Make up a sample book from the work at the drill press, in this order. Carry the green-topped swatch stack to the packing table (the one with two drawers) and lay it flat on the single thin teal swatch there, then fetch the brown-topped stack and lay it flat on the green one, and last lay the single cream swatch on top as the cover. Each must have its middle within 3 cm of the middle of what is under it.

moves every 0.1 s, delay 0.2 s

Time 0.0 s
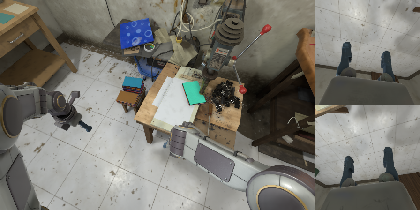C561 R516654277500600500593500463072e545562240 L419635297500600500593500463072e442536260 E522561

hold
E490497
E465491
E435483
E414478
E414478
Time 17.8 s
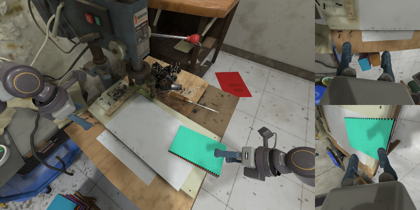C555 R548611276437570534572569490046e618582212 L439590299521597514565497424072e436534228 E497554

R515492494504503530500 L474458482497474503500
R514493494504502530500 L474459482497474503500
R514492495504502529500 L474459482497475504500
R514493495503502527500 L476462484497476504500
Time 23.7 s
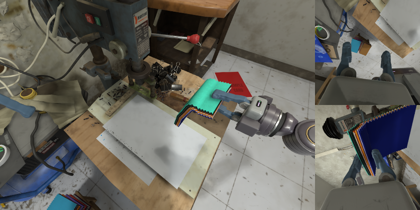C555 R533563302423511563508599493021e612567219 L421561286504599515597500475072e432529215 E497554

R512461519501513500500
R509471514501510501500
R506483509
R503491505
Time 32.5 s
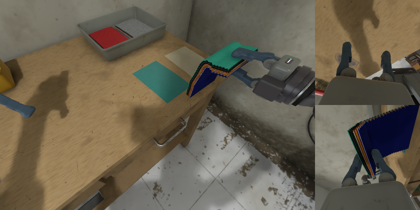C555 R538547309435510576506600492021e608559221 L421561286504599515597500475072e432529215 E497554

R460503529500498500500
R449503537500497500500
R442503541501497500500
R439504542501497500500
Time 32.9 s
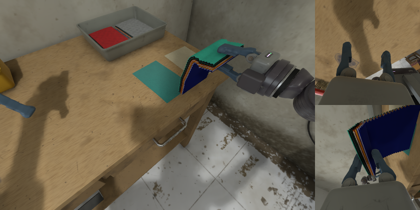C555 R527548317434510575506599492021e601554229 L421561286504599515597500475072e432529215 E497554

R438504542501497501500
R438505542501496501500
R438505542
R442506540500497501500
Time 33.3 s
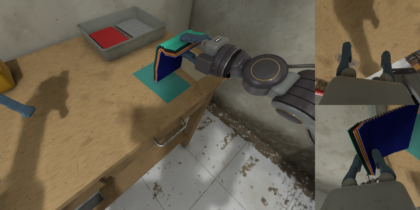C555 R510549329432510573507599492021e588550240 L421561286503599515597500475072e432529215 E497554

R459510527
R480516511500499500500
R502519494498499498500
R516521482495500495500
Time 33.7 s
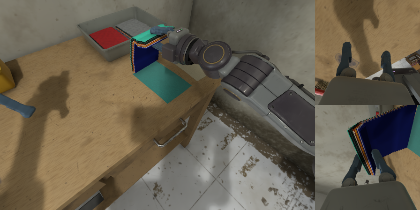C555 R493553341429510570507599492021e567553252 L421561286503599515597500475072e433529215 E497554

R523520476491500492500
R525519473489500490500
R524522474488500488500
R523526475487500488500
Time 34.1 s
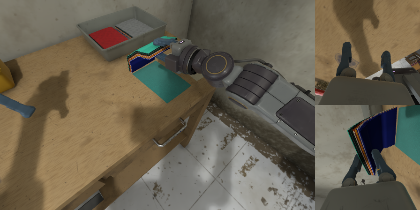C555 R499559335431520569513598485021e575551248 L421561286504599515597500475072e432529215 E497554

R521531478486500488500
R518534481486500488500
R514534485489500490500
R511530488492499492500
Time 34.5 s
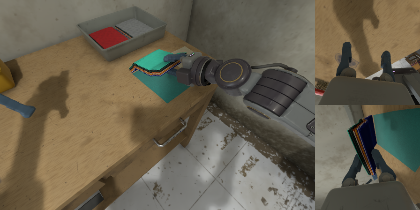C555 R506568327434538565526592472021e580548243 L421561286504599515597500475072e432529215 E497554

R508524491
R505518494497500498500
R503511496
hold
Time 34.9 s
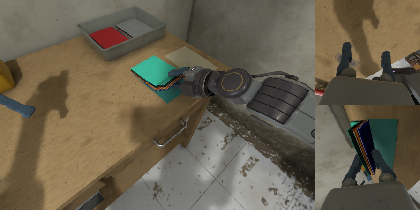C555 R509577324437547562532588466021e582548242 L421561286504599515597500475072e432529215 E497554

R501505499
hold
hold
hold
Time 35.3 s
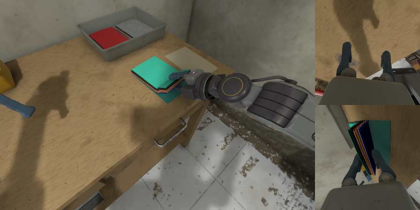C555 R509578323437546562531589466020e583549242 L421561286504599515597500475072e432529215 E497554

hold
R500500499500500500500
hold
hold
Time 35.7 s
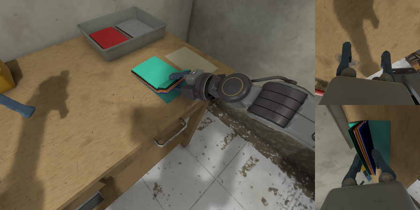C555 R509578323437546562531589466020e583549242 L421561286504599515597500475072e432529215 E497554

hold
R500500500500500500500
hold
hold
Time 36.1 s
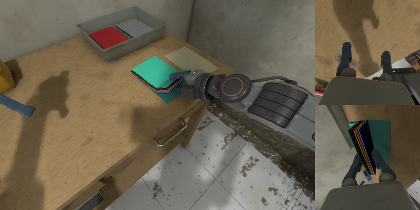C555 R509578323437546562531589466020e583549242 L421561286504599515597500475072e432529215 E497554

hold
R500500500500500500512
hold
hold
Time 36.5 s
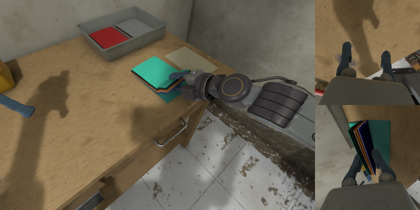C555 R509578323437546562531589466020e583549242 L421561286504599515597500475072e432529215 E497554

hold
hold
hold
R501500499
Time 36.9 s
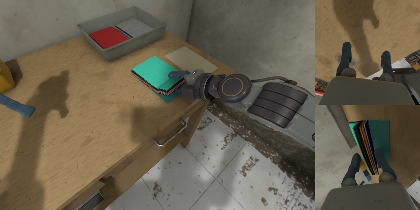C555 R509578323437546562531589466032e583549242 L421561286504599515597500475072e432529215 E497554

R504502496499500499500
R508503492498500498500
R513503486
R518501480
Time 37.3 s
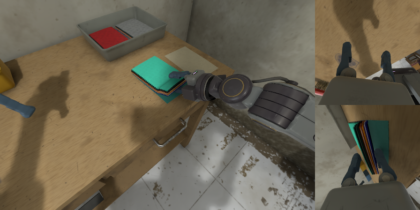C555 R510578322437546562531589466032e583549241 L421561286504599515597500475072e432529215 E497554

R525498472
R529494468
R529489469
R524486473
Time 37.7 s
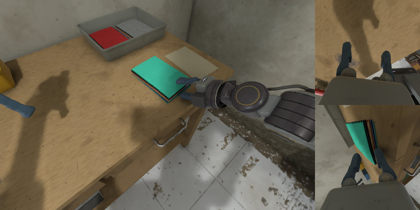C555 R517578314438548562532588465032e592549234 L421561286504599515597500475072e432529215 E497554

R518486479
R513488485
R508492491
hold
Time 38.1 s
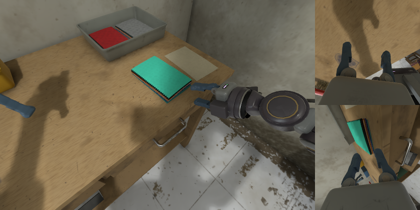C555 R524573307437548562532588465032e598549227 L421561286504599515597500475072e432529215 E497554

hold
hold
hold
B500499496
B499498486
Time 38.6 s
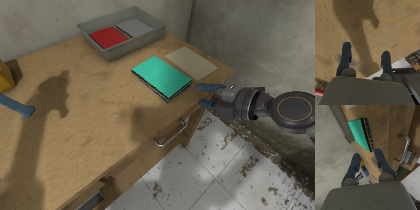C555 R525572306437548562533588465032e599550225 L421561286504599515597500475072e432529215 E497554

B497496473
B495494459
B493492447
B492490437
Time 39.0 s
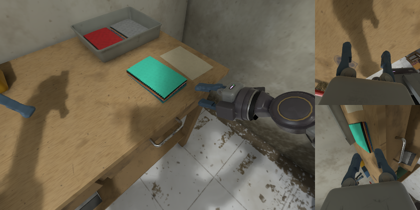C555 R525572306437548562532588465032e600550223 L421561286504599515597500475072e434529216 E497554

B492489429
R500500500 B492488424
B491488422
B490488423
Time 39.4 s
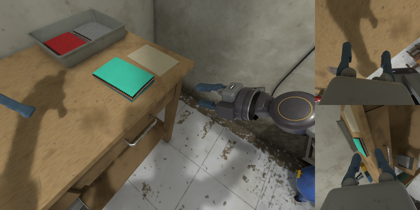C555 R525572306437548562532588465032e599550225 L421561286504599515597500475072e432529215 E497554

B491489425
B492490431
B493491439
B494492450
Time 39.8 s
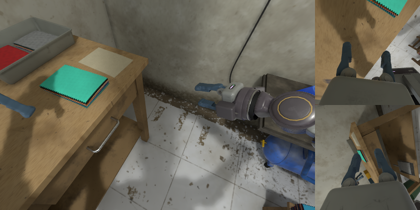C555 R525572306437548561532588465032e600550223 L421561286504599515597500475072e433529216 E497554

B496494461
B497496475
B499498488
B500499492
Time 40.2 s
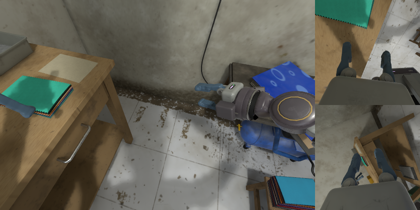C555 R525572306437548561533588465032e599550225 L421562286504599515597500475072e432529215 E497554

B500497484
B500494469
B500491455
B500488443
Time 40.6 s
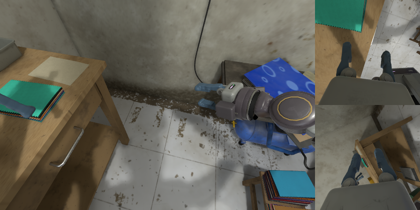C555 R525572306437548562532588465032e600549224 L421561286503599515597500475072e434529216 E497554

B499486434
B499486427
B499485423
B499485422
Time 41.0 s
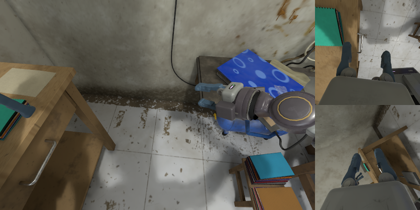C555 R525572306437548562532588465032e601550222 L421561286504599515597500475072e434529217 E497554

B499485424
B499486428
B500487435
B500489444
